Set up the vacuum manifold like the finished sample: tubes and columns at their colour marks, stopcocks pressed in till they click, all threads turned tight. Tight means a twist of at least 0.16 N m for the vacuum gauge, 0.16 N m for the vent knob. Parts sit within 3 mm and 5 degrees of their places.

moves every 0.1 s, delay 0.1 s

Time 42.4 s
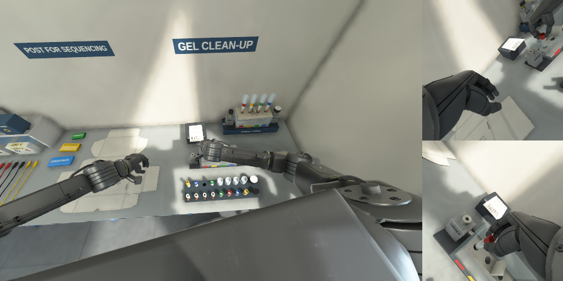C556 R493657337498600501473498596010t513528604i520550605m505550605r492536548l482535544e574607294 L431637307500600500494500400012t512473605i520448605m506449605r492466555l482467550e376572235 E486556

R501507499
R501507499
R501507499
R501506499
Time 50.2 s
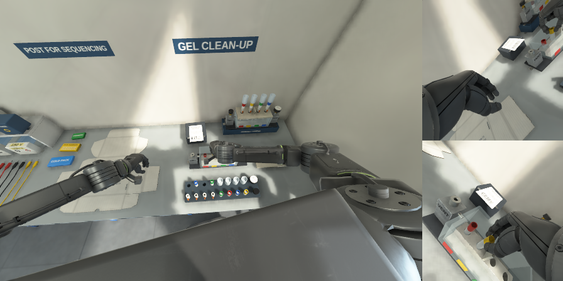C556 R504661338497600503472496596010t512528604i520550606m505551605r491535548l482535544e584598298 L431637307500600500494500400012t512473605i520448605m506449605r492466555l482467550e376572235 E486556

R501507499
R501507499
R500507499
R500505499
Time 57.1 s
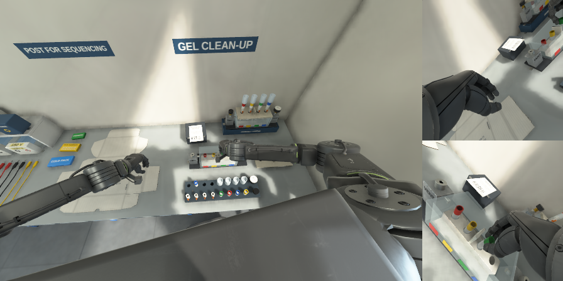C556 R516661339498600500473499596009t512526605i520548606m505549605r492535548l482535544e593593296 L431637307500600500494500400012t512473605i520448605m506449605r492466555l482467550e376572235 E486556

R501506499
R500506499
R500506499
R500506499
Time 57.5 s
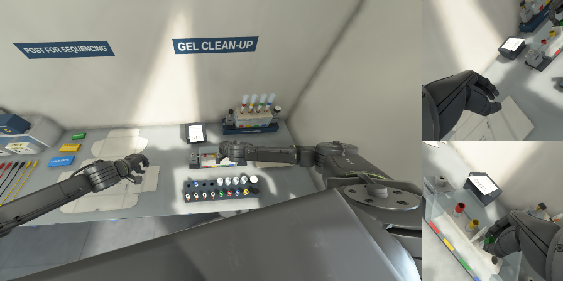C556 R516663339498600500472499596009t512526605i520548606m505549605r492535548l482535544e592594295 L431637307500600500494500400012t512473605i520448605m506449605r492466555l482467550e376572235 E486556

R501504499
hold
hold
Rt501506498i499497498m500498499r500501500
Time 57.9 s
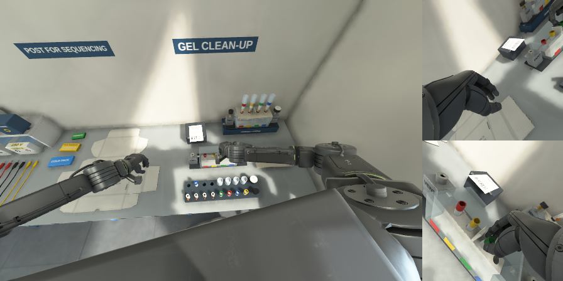C556 R516665339498600500473499596009t512526604i520548606m505549605r492535548l482535544e592594295 L431637307500600500494500400012t512473605i520448605m506449605r492466555l482467550e376572235 E486556

R500500499t500502500i500499500m500499500r500501500
Rt500499500i500501500m500501500r500499500
R500497499t500498500i500501500m500502500r500499500e499497504
R500485498t500498500i500502500m500502500
R497471495500499500500t500497500i500503500m500503500
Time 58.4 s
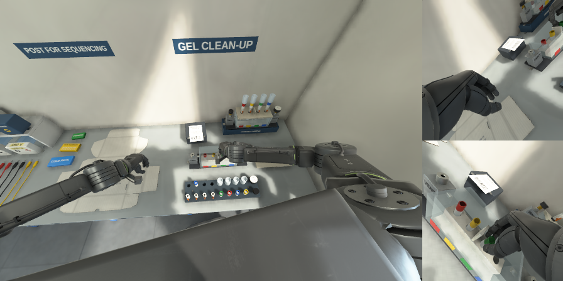C556 R516664338498600500472499596013t512524605i520549606m505551605r492534548l482535544e592594295 L431637307500600500494500400012t512473605i520448605m506449605r492466555l482467550e376572235 E486556

R486469483500495499500t500494500i500508500m500506500r500500501l500500501
R472475468500491499500i500510500m500508500r500499502l500500502
R461488456500487499500t500497500r500499505l500498504
R456499451500485499500l500499503e476516504
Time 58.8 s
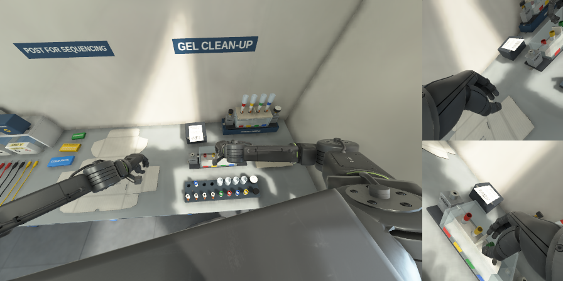C556 R508654330499600500464499593027t512519605i520559606m505559605r492534551l482534546e590593297 L431637307500600500494500400012t512473605i520448605m506449605r492466555l482467550e375572235 E486556

R454506449500483499500e471519503
R454508449500483500500m501500500r500500503l501499502e468520502
R456509450500483500500l501499502
R459509453500485500500
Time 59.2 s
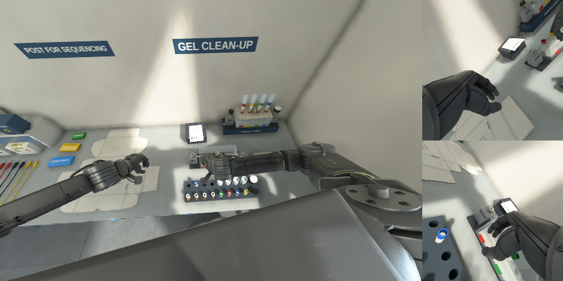C556 R492657313500600501446499584028t512519605i520560606m505560605r492533555l482533549e580600298 L431637307500600500494500400012t512473605i520448605m506449605r492466555l482467550e376572235 E486556

R468511462500488500500
R477513473500493500500
R488510484500496500500
hold
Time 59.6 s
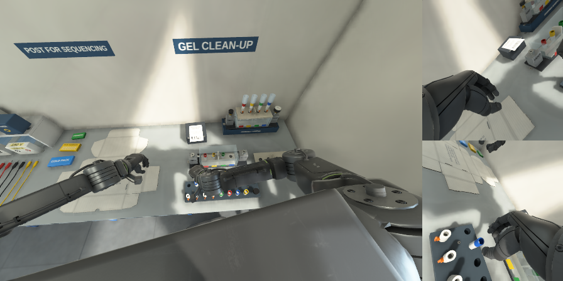C556 R483661303500600501438500578028t512519605i520560606m506560605r492533555l482533550e573605296 L431637307500600500494500400012t512473605i520448605m506449605r492466555l482467550e376572235 E486556

hold
hold
R502506500499500500500t501504500i500495499m500497500
R502511500t501506500i500493499m500495500
R502514500m500495500
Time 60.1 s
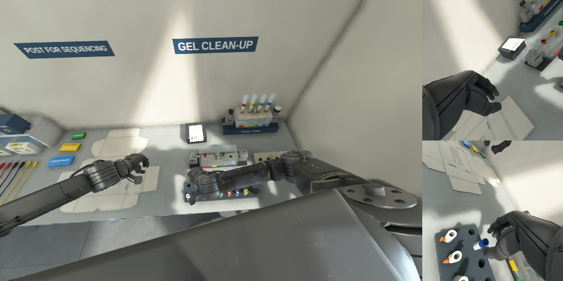C556 R482662302500600500437500578027t512519605i520559606m506559605r492533555l482533550e572606295 L431637307500600500494500400012t512473605i520448605m506449605r492466555l482467550e376572235 E486556

R501513499t500505500i500495500m500495500e498501499
R501509499t500505500i500496500m500495500
Ri500496500m500495500
Rt500505500i500495500m500495500
